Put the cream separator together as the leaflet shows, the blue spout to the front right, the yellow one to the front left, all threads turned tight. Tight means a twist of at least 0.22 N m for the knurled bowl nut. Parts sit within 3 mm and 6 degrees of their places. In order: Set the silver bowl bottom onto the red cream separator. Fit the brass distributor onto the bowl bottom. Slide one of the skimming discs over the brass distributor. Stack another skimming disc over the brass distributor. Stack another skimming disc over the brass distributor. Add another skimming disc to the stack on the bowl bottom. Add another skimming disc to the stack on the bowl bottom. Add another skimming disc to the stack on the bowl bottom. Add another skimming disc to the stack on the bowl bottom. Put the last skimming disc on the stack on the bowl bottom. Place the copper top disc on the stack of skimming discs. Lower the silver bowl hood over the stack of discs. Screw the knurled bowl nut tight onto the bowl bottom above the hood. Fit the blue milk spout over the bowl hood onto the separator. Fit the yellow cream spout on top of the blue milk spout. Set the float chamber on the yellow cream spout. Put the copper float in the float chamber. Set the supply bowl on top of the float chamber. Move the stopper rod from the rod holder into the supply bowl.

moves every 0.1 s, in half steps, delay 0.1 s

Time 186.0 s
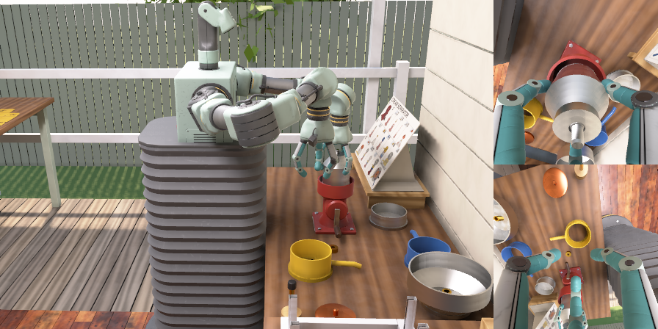C521 R544634576500600500426500567050t500467646i528516646m472516646e502581520 L571659653500600500554500584084t500552646i543475646m458475646e562610722

R539592571500454500500 L497466501t500503500i502499500m498499500
R540596574501450498500 L497438503t500504500i502498500m497499500
R538598573501450498500 L496402505t500510500i509495500m489494500
R537598570501450498500i501500500 L493380510t500508500i510494500
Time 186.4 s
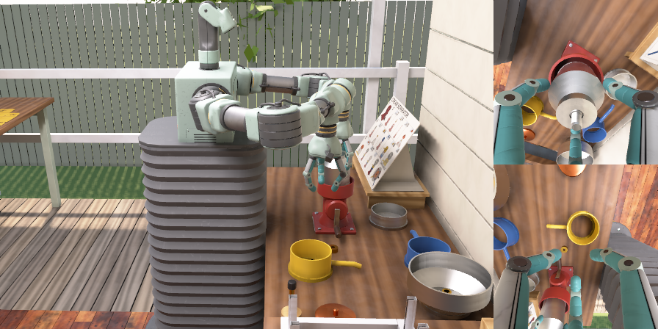C521 R551650588500600500410500544051t500466647i529517647m471517647e517586527 L571651654500600500554500584094t500557647i547473647m454473647e562604722

R536600568501452498500 L488376534t500505500i507496500m492496500
R535602565501452498500e576546561 L479388565m497499500
R532606562500452500500 L471416599
R529608558501450498500 L463440621
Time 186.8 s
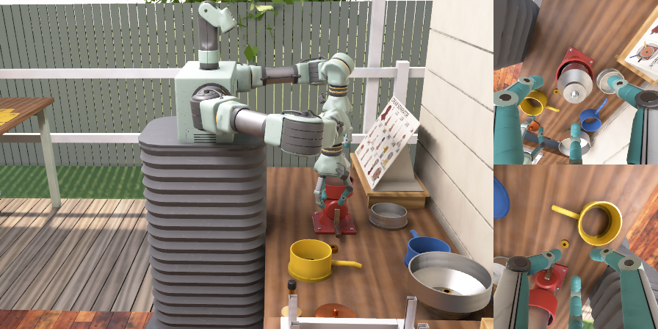C521 R558668599500600500401500516052t500466647i529517647m471517647e530593537 L569632662500600500554500584108t500562647i554469647m446469647e561590730

R527612553501450498500 L460468635
R523614547501452498500 L456484638500500500500e453506630
R518616538501452498500 L456492638
R514616528499454497500 L457496636
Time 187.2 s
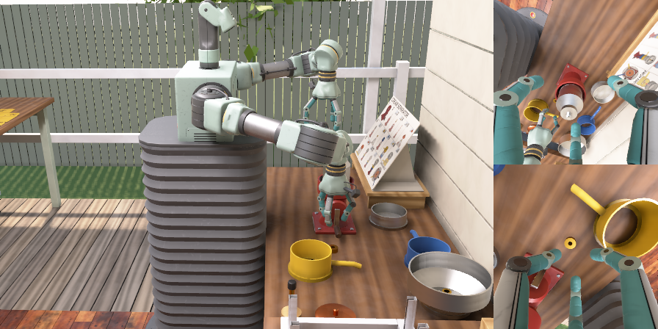C521 R562688607500600500401500487052t500466647i530517647m471517647e538604546 L562628685501600499554500584108t500562647i554469647m446469647e554590752

R508602517499462497500 L459498637
R504582510500474500500 L459498637
R500550504500486500500 L458498639
L457498636
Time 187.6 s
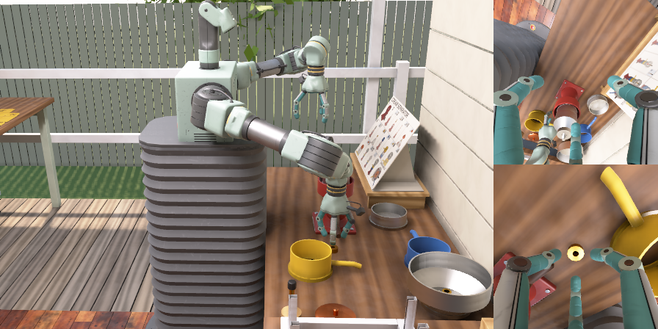C521 R564704609499600500405499469052t500466647i530517647m471517647e540613551 L556628708501600500554500584108t500562647i554469647m446469647e539590774

L457498636
L459498631
L465498611
L473498584
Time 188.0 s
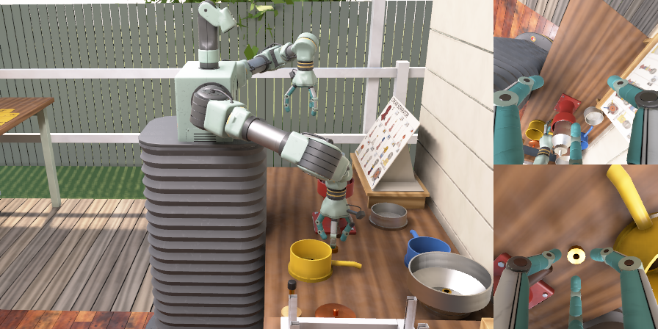C521 R564705610500600500405500468052t500466647i530517647m471517647e540614551 L549628731500600499554500584108t500562647i554469647m446469647e518590791

L483498549
hold
hold
hold
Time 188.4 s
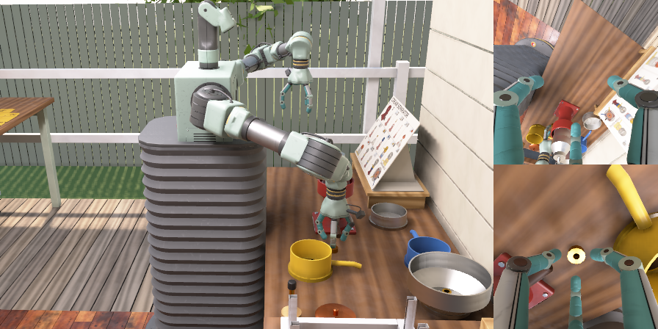C521 R564705610500600500405500469052t500466647i530517647m471517647e540614551 L547628738500600500554500584108t500562647i554469647m446469647e511590794

hold
hold
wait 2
L498498495
hold
